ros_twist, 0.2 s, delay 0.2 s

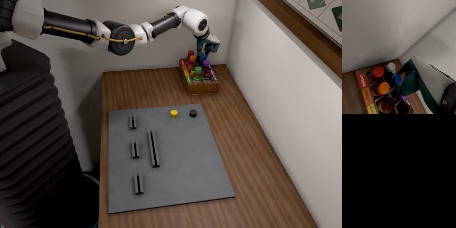R 673 -414 111, 1 2 -100, 98 -18 0, 14, tips 16 25 124, 15 62 125, 6 45 63, -10 43 56, -22 42 51. Base. Camera -311 -866 735, 63 39 -67, 55 -84 3

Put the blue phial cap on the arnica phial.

twist: {linear: {x: 0.001, y: 0.000, z: 0.024}, angular: {x: -0.03, y: 0.00, z: 0.00}}
gripper: {position: 0.021}
thumb: {thumb_x: 0.001, thumb_y: -0.024, thumb_z: 0.000}
index: {index_x: 0.000, index_y: 0.034, index_z: 0.000}
middle: {middle_x: 0.000, middle_y: 0.000, middle_z: 0.005}
ring: {ring_x: 0.001, ring_y: -0.003, ring_z: 0.006}
little: {little_x: 0.000, little_y: 0.000, little_z: 0.000}
cmd_vel: {linear: {x: 0.000, y: 0.000}, angular: {z: 0.00}}
